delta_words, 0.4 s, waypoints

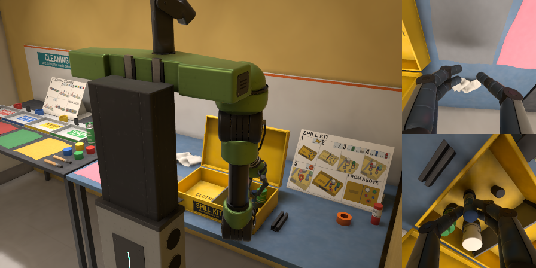R 222 804 1305, 0 100 0, -95 0 -30, 15, tips 0 -16 145, 12 15 146, -12 17 147. L -235 694 1628, 9 98 15, -84 0 54, 26, tips 0 22 146, 12 -21 147, -12 -21 147. Base. Camera 1736, 0 38 93, 100 1 0

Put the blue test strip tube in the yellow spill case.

R left 2 down 8 close 14t500512496i500491497m500487495 L right 1 tipaway 0 open 1t500500500i500500500m500500500 B500500500
